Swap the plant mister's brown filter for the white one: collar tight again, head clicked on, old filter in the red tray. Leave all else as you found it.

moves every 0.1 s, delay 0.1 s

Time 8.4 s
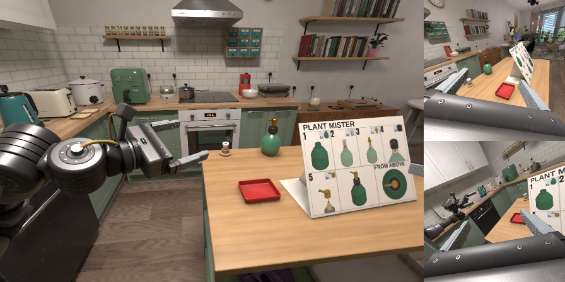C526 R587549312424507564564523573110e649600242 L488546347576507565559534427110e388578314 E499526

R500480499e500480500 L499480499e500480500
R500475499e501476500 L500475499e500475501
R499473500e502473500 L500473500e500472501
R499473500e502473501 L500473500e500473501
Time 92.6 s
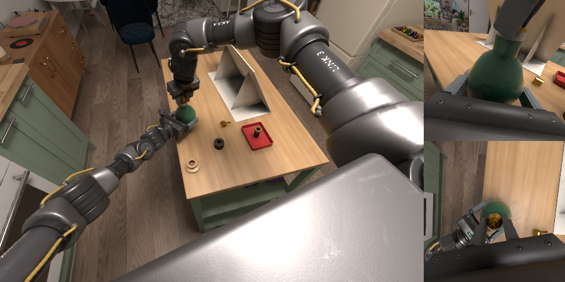C555 R470631391483595525583500555032e535544354 L473653395554522581583500444092e420610283 E476555

hold
hold
hold
hold
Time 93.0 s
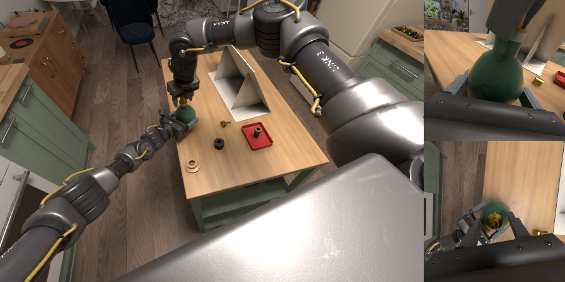C555 R470631391483595525583500555068e535544354 L473653395554522581583500444092e420610283 E476555

hold
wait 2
R500497499
R500485499
R500472500
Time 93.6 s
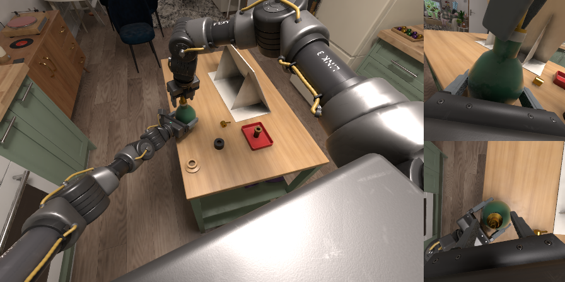C555 R470629391483595525583500555068e536542354 L473653395554522581583500444092e420610283 E476555

R501462500500498500500
R502461498499496499500
R507466494498492497500
R513474488497488495500
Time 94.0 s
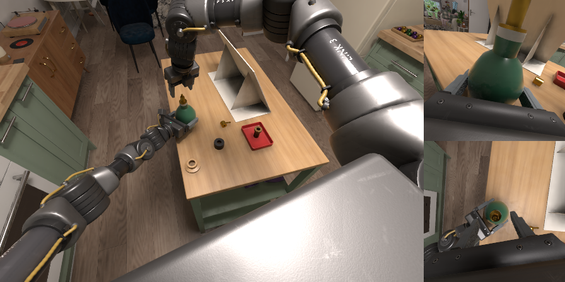C555 R471614390483596524580499560068e538533353 L473653395554522581583500444092e420610283 E476555

R524488479497485495500
R532501472497483495500e530489502
R538515469496482494500
R538525468496481494500
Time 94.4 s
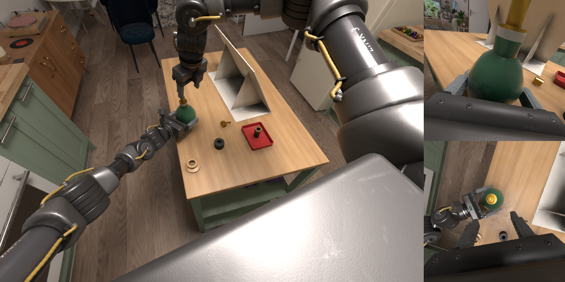C555 R482613380486598516564497577068e548528354 L473653395554522581583500444092e419610283 E476555

R535535469496482494500
R533541471496482494500
R532544473496482494500
R532545473496481494500
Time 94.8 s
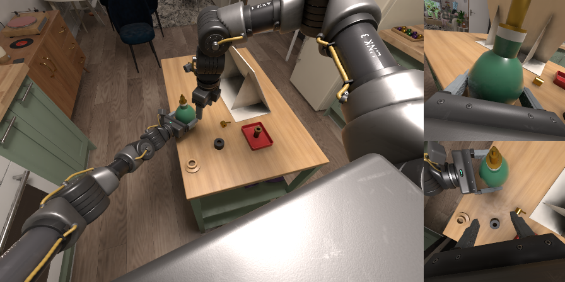C555 R496628368491599508542496591068e558535355 L473653395554522581583500444092e420610283 E476555

R529544475496482494500
R525543478496483494500
R517538486497485495500e498520502
R510533491498488496500e492516501
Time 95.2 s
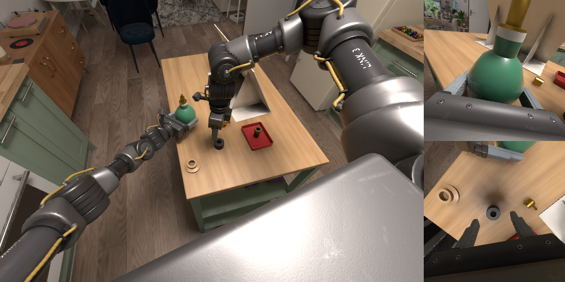C555 R506645359497600502519499598068e560545356 L473653395554522581583500444092e419610283 E476555

R505523496499492497500 Le500500501
R501513499499495499500
R500505500
hold
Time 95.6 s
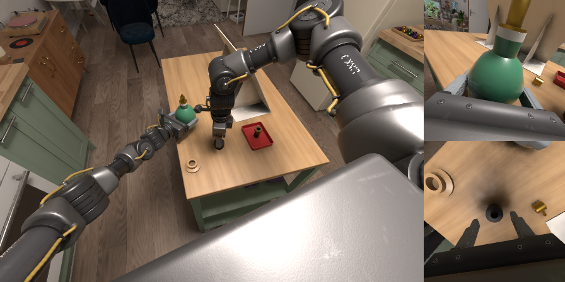C555 R507652358500600500510500599068e557548357 L473653395554522581583500444092e419610283 E476555

hold
hold
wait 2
R500510500
R500520501
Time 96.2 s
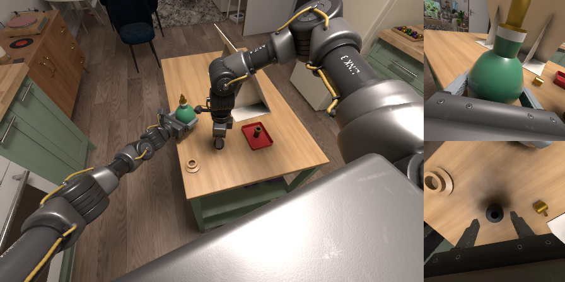C555 R507652358500600500510500599068e557549357 L473653395554522581583500444092e419610283 E476555

R501525500
R500521500
R500515500
R500509500
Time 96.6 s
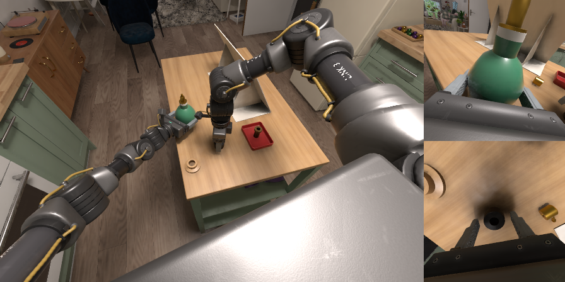C555 R507661358500600500510500599068e556555357 L473653394554522581583500444092e419610283 E476555

R500504500
hold
hold
R500500500500500500460
R500500500500500500460
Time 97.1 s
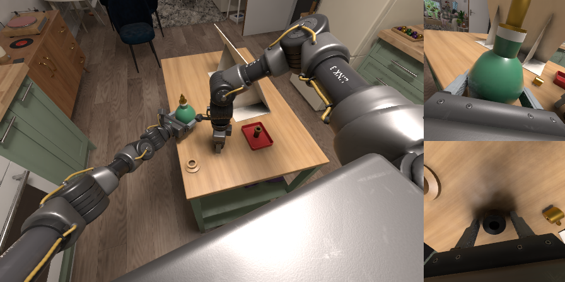C555 R507663358500600500510500599068e556556357 L473653395554522581583500444092e419610283 E476555

R500500500500500500460
R500500499500500500460
R500500500500500500460
R500500500500500500490
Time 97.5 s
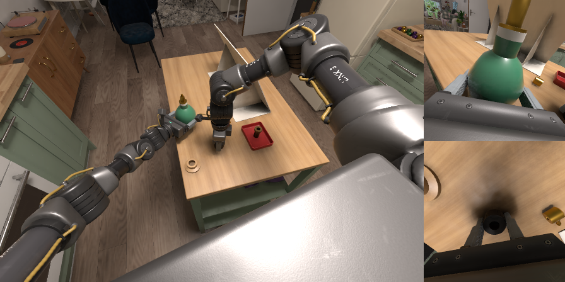C555 R507663358500600500510500599043e556556357 L473653395554522581583500444092e419610283 E476555

R500500500500500500490
R500500500500500500490
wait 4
R500485500500494500500
R499471500500487500500
R496461503500483500500
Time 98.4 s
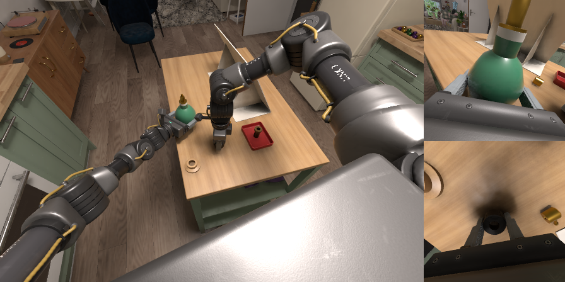C555 R507658358500600500502500600043e556552357 L473653395554522581583500444092e419610283 E476555

R494461505500482499500
R490461509500481499500
R487462511500481500500
R483465514500482500500
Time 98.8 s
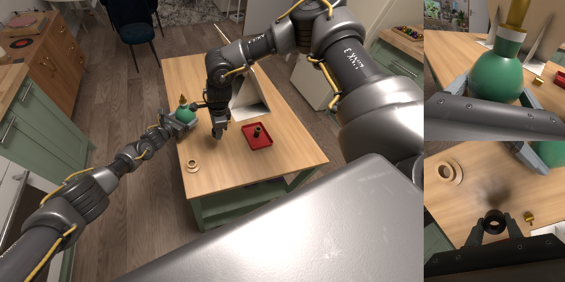C555 R503642362500600500476500597043e555540356 L473653395554522581583500444092e419610283 E476555

R480466516500481500500
R478467518500481499500
R477467519500481500500
R477467519500482500500
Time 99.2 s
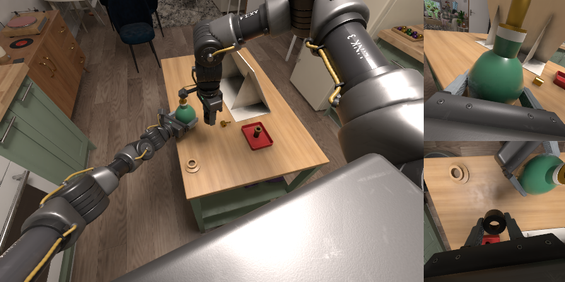C555 R495628369500600500451500587043e548531354 L473653395554522581583500444092e419610283 E476555

R477467520500481500500e475475490
R476469521500481500500
R474472522500481500500
R473478523500481500500
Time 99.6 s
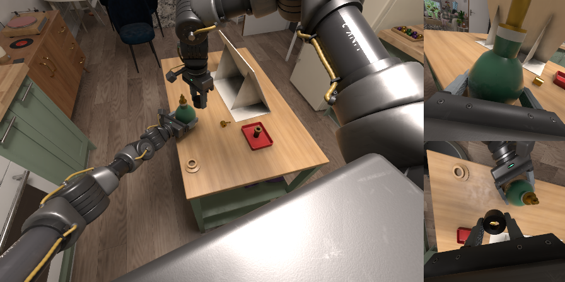C555 R485616377500600499430500571043e536522350 L473653395554522581583500444092e419610283 E476555

R472485524501482500500
R471491524501482500500
R472496523501482500500
R479504518501484500500
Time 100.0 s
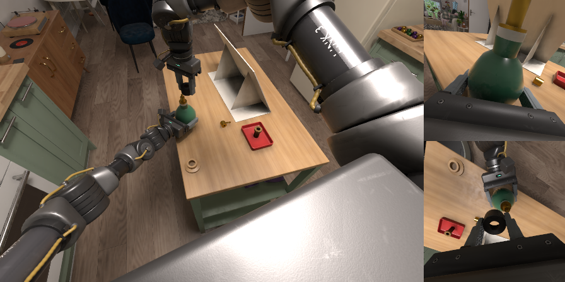C555 R474611387500600500414500551043e519524345 L473653395554522581583500444092e419610283 E476555

R486510512501486500500
R494512506500491500500
R498509502500495500500
R500506500
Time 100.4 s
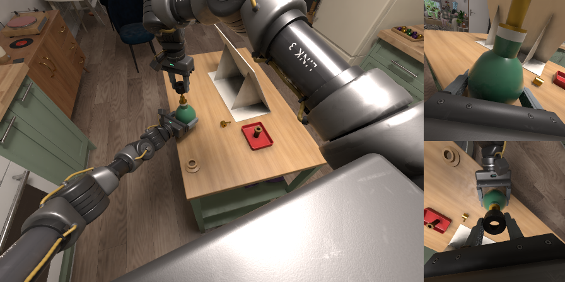C555 R470615390500600500408500538043e512528343 L473653395554522581583500444092e419610283 E476555

R500502500500499500500
hold
hold
hold
R501511499
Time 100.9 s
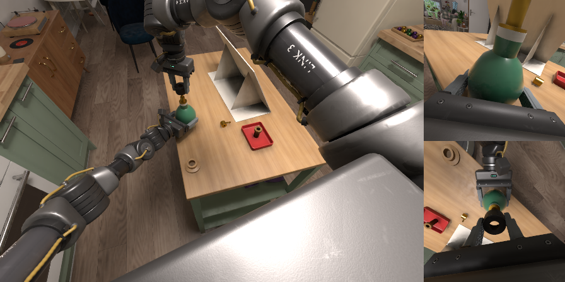C555 R470616390500600500407500537043e512529343 L473653395554522581583500444092e419610283 E476555

R501521499
R501525499
R500522499
R500517499
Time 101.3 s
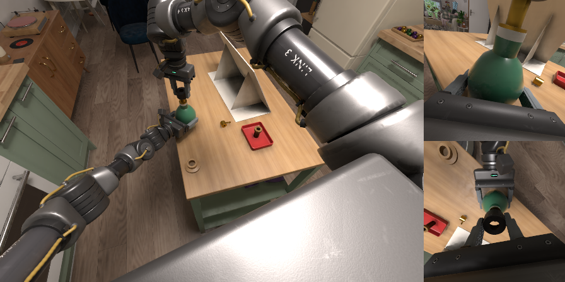C555 R470623390501600500407501538043e512534344 L473653394554522581583500444092e419610283 E476555

R500515499
R500511501
R500511501
R500511501
